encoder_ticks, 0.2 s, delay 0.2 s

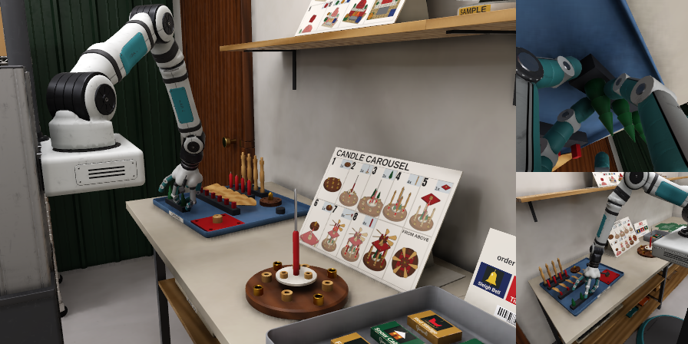R joints -46 53 101 70 23 -118, 398 485 48, -8 45 -89, -14 88 45, 131, tips 0 -43 146, 15 -4 147, 52 72 147, -52 72 147, -15 -4 147. Torso joints 816. Base. Camera -19 -1116 506, 40 89 -22, 91 -41 -2
1524,2655,3202,2844,2310,700,131,0,-43,146,15,-4,147,52,72,147,-52,72,147,-15,-4,147,816,0,0,2048

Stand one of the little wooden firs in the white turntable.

1561,2559,3293,2844,2315,668,132,0,-43,146,11,-3,145,53,72,146,-53,72,146,-9,-3,145,816,0,0,2048
